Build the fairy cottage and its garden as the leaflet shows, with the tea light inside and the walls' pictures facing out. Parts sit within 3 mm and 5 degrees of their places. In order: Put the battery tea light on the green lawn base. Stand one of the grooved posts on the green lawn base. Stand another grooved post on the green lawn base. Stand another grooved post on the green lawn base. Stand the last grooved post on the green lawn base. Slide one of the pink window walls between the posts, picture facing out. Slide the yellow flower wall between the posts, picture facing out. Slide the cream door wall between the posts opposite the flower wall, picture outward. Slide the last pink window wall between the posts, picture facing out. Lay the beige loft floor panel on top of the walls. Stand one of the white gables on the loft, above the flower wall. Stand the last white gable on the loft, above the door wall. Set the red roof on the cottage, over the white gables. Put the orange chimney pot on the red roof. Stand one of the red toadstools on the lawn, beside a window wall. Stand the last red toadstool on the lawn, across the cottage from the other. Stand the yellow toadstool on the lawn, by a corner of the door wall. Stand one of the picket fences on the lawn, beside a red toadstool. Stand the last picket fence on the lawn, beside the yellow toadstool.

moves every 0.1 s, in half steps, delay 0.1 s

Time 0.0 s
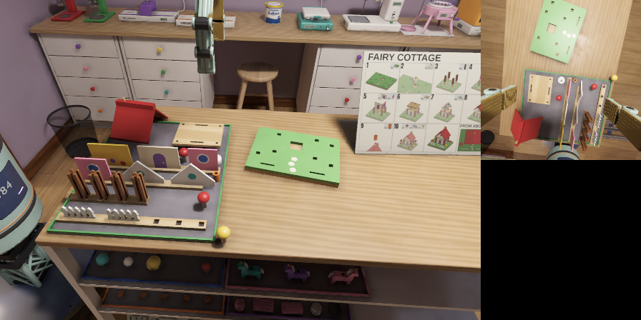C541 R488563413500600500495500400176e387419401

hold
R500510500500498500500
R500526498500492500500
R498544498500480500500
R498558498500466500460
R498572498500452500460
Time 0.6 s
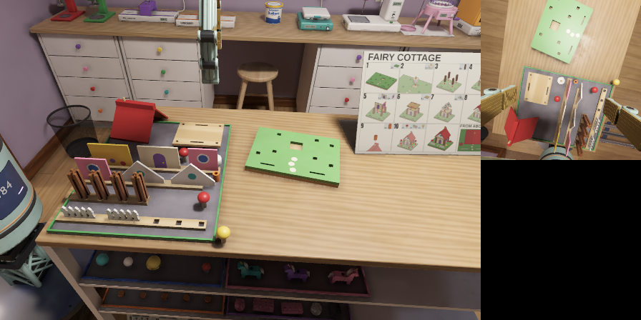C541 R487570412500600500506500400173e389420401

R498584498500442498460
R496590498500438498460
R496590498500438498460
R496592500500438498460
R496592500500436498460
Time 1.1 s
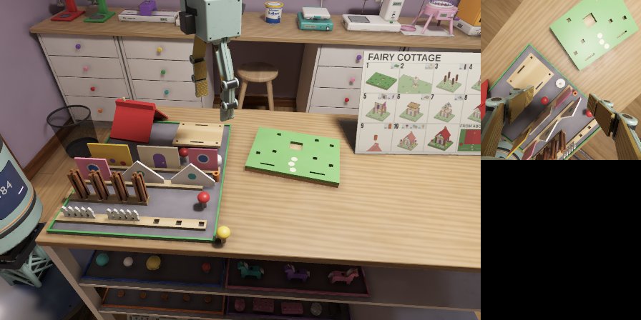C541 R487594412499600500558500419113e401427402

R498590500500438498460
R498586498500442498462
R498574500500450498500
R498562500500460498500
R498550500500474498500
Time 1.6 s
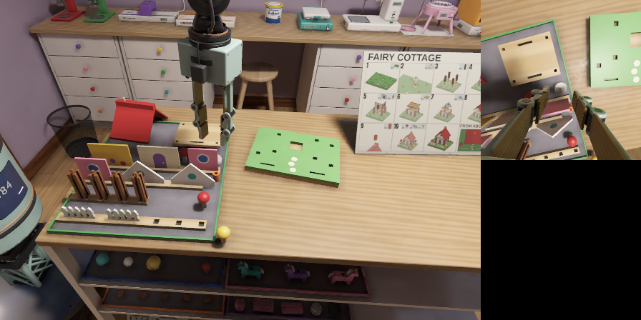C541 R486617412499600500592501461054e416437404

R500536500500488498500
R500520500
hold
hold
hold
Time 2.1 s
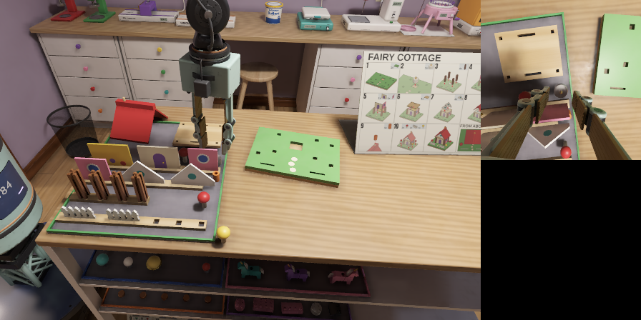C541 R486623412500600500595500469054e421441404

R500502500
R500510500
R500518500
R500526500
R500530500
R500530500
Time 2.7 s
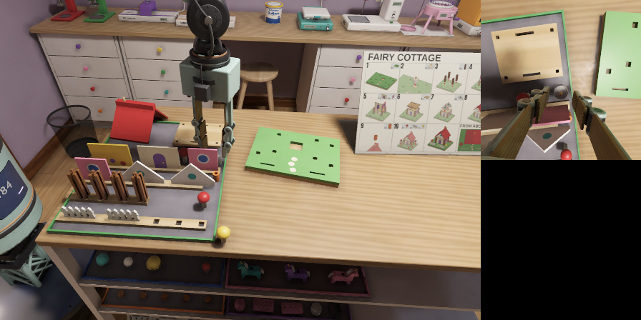C541 R486627412500600500595500469054e423443405

R500526500
R500520500
R500514500
hold
hold
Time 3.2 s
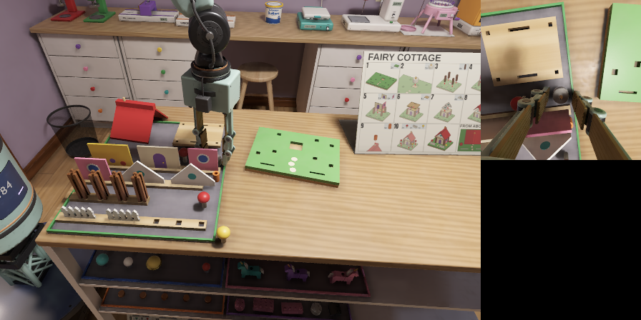C541 R486633412500600500595500469054e427447405

R500500500
R500500500500500500460
R500500500500500500460
R500500500500500500460
hold
R500500500500500500460
R500500500500500500490
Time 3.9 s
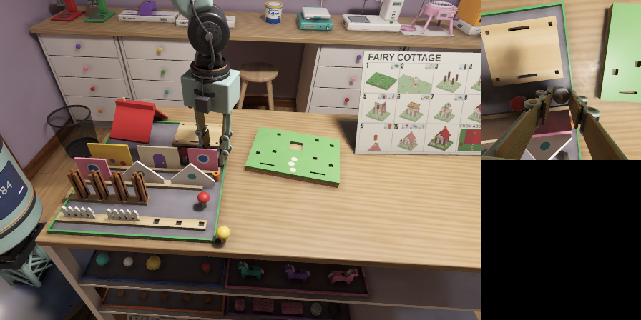C541 R486634412500600500595500469036e427447405

R500500500500500500490
R500500500500500500490
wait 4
R500488500
R504474502
R520460507500498500500
R541458511
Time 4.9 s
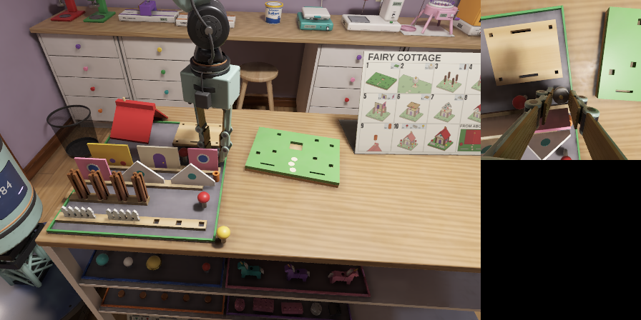C541 R487630412501600500595499469036e425445405

R569458519500498502500
R592460525
R608468532500496500500
R616478534
R622490535500496496500
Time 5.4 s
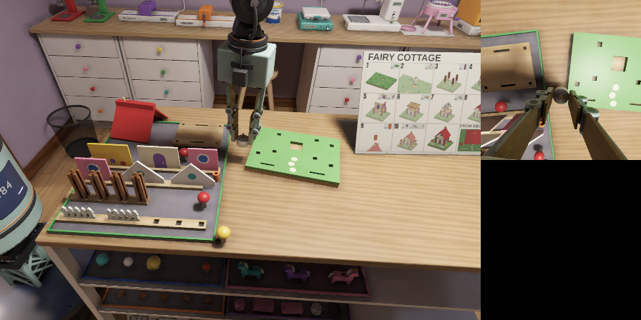C541 R509619418498600500596502471036e428448407

R624500535500496494500
R618512533502496494500
R608520530502496494500
R588530524
R567534519500498494500
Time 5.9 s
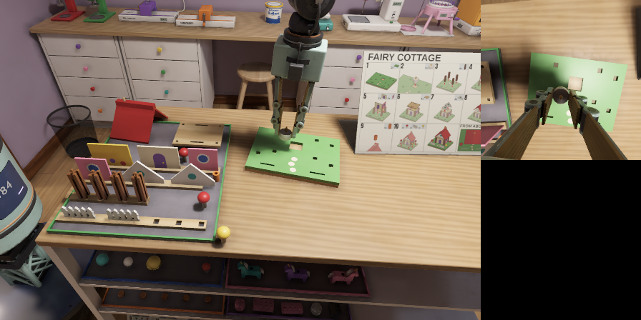C541 R540620426497600500597503475036e444467412

R541534511
R520528507
R506516502
hold
hold
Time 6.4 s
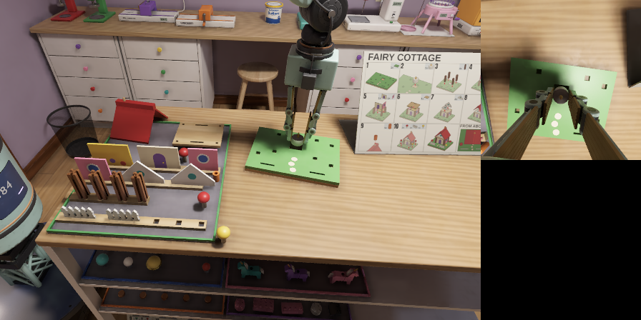C541 R547627429500600500597500475036e451477414

hold
R500508500
R500514500
R500514500502500498500
R500510500
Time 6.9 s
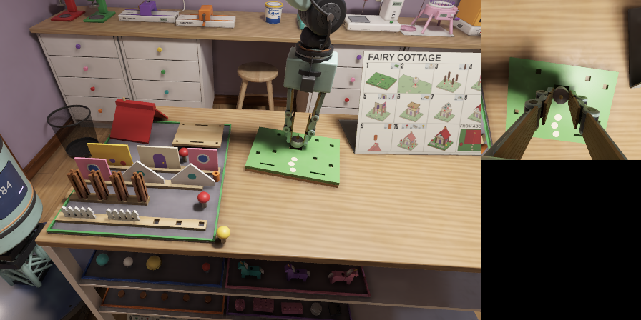C541 R547629429500600500597500475036e451477414

R500508500
R500510500
R500510500
R500508500
R500508500
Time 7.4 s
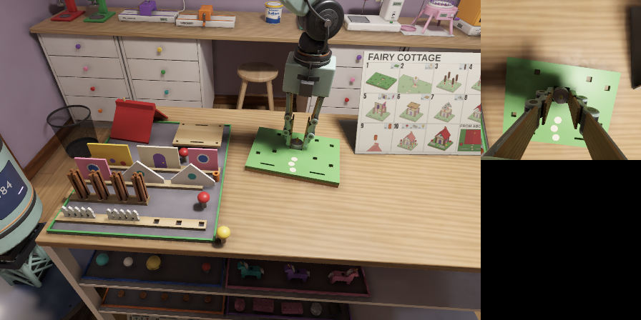C541 R547631429501600501597500475036e452478413

R500506500
R500504500
hold
hold
R500502500500500500513
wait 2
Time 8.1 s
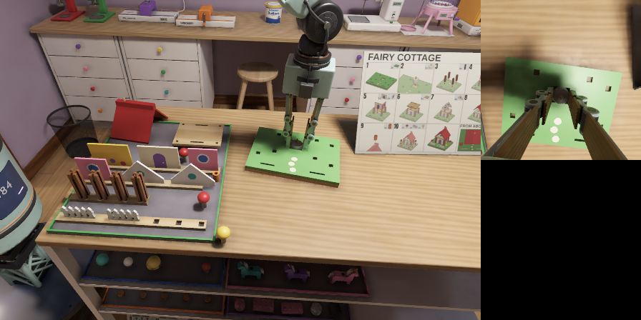C541 R547632429501600501597500475036e452479413

hold
hold
hold
hold
hold
R500484500
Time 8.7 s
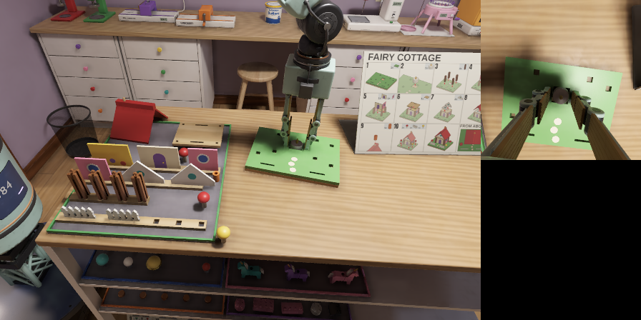C541 R547632429501600501597500475049e452479413

R500466500
R498454500
R494456498
R475460490498504502500
R453460483498508502500
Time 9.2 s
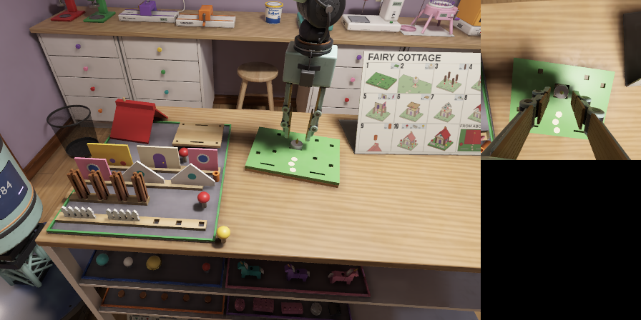C541 R546623428501600500597499475049e449474413

R426462473498516502500
R404460463496526504486
R391462458494532504500
R387468456494536506500
R385470456495536508500
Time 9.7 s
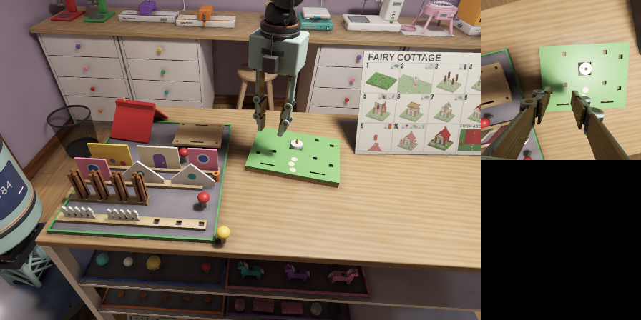C541 R522613419501600497589498455042e434455409

R385474454495534510500
R383476453493536512500
R383478455493536512500
R383480455495536512500
R383482453495536512500
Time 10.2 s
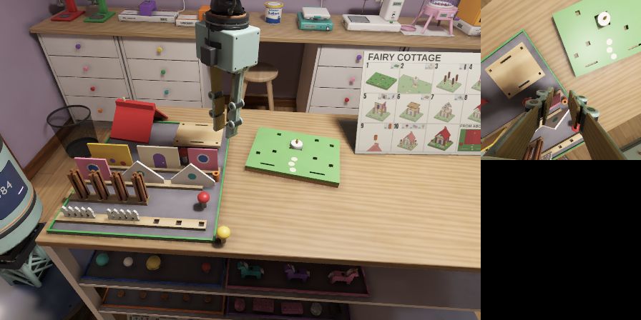C541 R491606407496600494569498428035e416437404

R383484453495534512500
R381484455495534512500
R383486455495536512500
R383490455495536512500
R381492455497536512500
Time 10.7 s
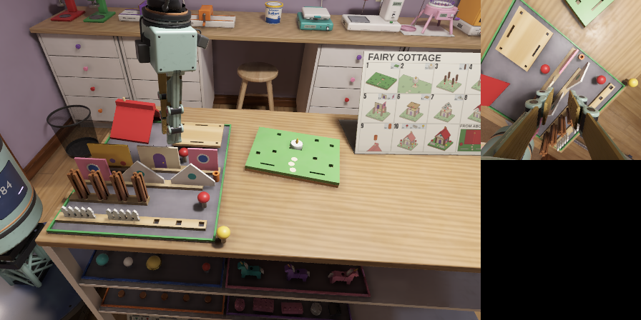C541 R459602395490599494542499409035e398425397

R381494453497536512500
R383496453497534512500
R383498455499534512500
R387504456499534512500
R395510458497530512500
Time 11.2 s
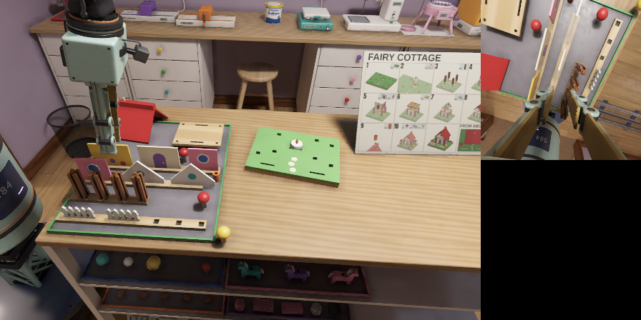C541 R427601383483598499510501400035e383417389

R412514466497522510500
R430518473497514508500
R457522483498506506500
R480522493498502506500
R494514498
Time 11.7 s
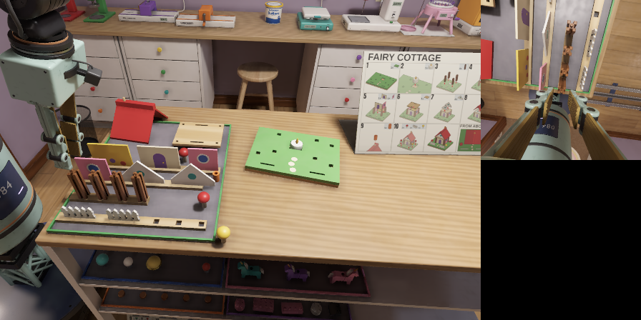C541 R408606376479598502494501400035e378415382

hold
hold
hold
R500500500
hold
R500506500
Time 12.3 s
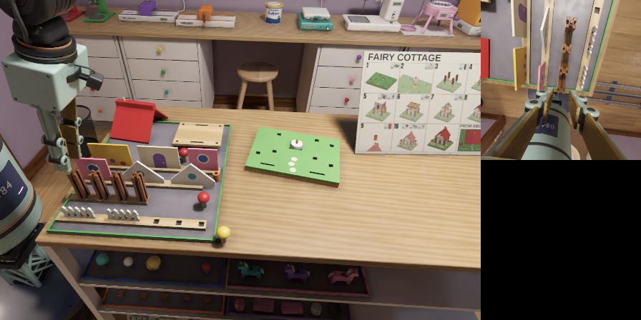C541 R408607376477597501494500400035e381416382

R500518500
R500528500
R500534500
R502536500
R502536500
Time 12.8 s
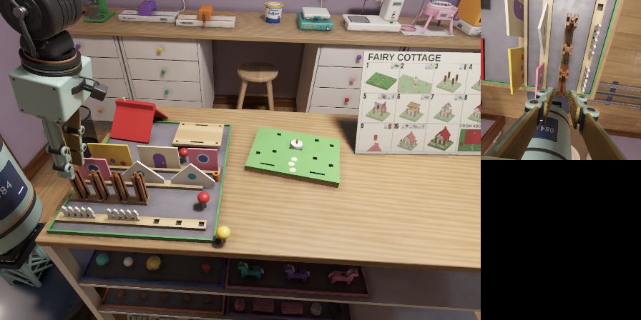C541 R408613376477597501494500400035e387419381

R500528500
R500520500
R500512500
hold
hold
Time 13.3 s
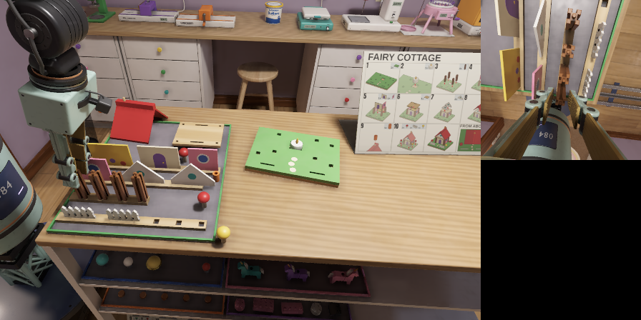C541 R408619376477597501494500400035e395424380

R498500500500500498465
R500500500
hold
hold
hold
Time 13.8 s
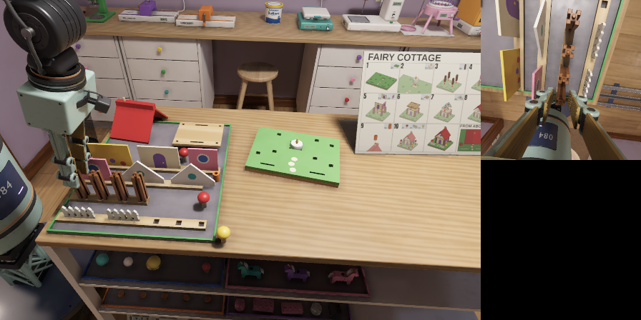C541 R408619376478598501494500400035e395423380

hold
hold
hold
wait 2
R500486500
R500470500
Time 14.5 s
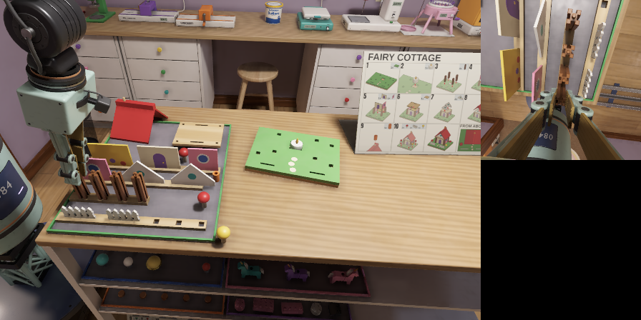C541 R408619376478598501494500400019e395423380

R499454508
R503442516
R512424527500502502500
R529414538502504502500
R554420552502504504500
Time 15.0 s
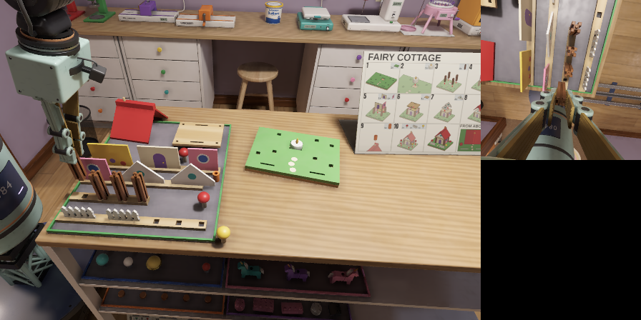C541 R410603380479598500493499400019e379415385

R578436560504504502500
R596462563504504502500
R606480562504506500500
R614496562504506500500
R614504560504506498500
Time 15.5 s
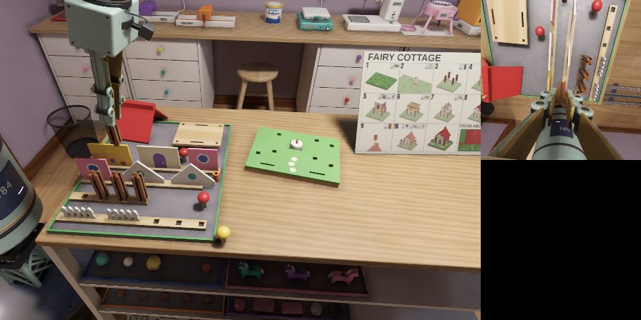C541 R433590396477597500490498401019e377414393

R616512559504506496500
R616514557504506496500
R616518555
R616520555502504494500
R616520555502506494500
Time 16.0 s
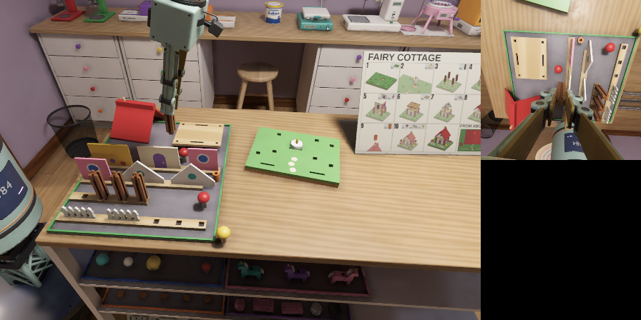C541 R464593411476597502486499401019e399425400

R617520553502506494500
R617522551502506494500
R617524553502506496500
R618524553502506496500
R619524551
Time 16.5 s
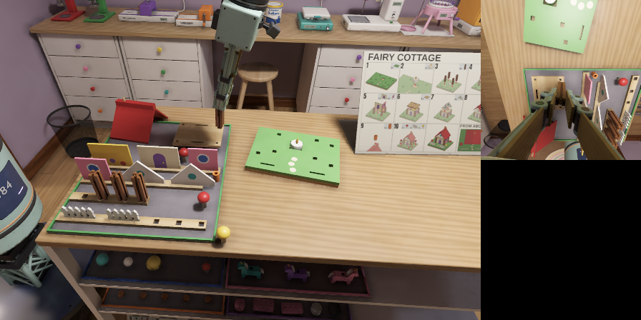C541 R495597425476597503481498402019e420441408

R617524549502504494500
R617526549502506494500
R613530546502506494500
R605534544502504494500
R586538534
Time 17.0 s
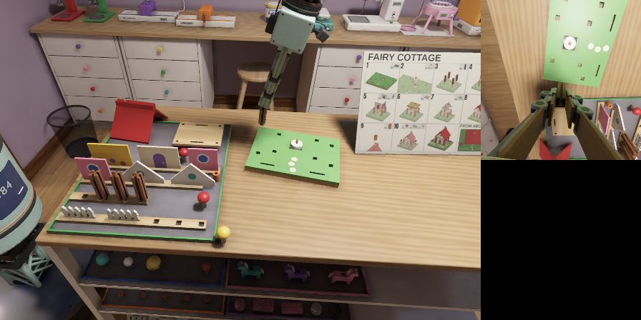C541 R525603438476597504477499403019e441463415

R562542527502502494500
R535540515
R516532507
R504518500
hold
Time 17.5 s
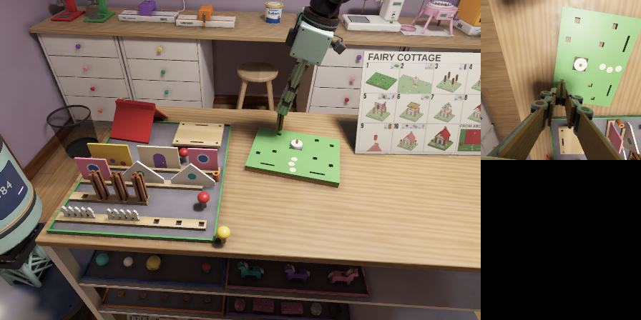C541 R537612443478597505476500403019e451478418

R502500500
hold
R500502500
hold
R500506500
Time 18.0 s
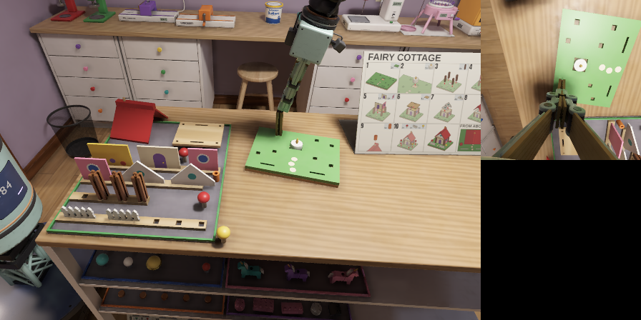C541 R537611443479598506476500403000e450477418

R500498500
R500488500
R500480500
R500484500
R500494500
